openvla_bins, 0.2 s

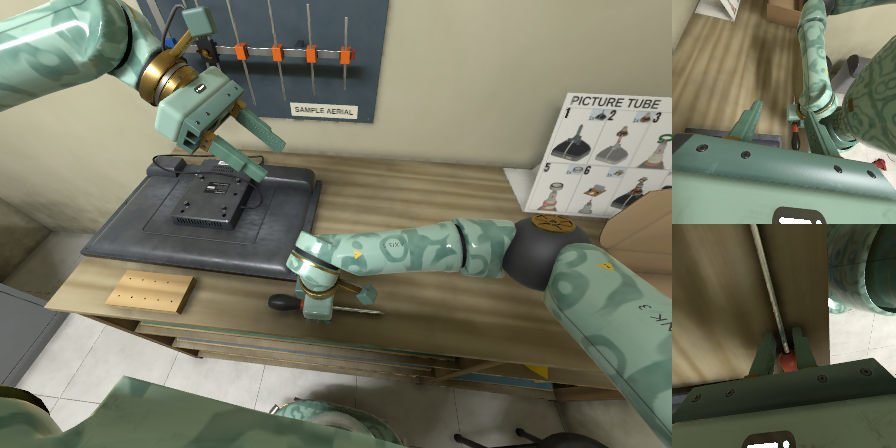R -27 178 529, 0 61 79, -9 79 -61, 25. L -100 -97 355, 74 54 40, -22 76 -61, 60. Base. Head 11 53. Camera 1261, 0 -60 -80

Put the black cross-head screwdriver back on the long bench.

128 124 123 128 128 128 58 128 128 128 128 128 128 138 128 128 128 128 128
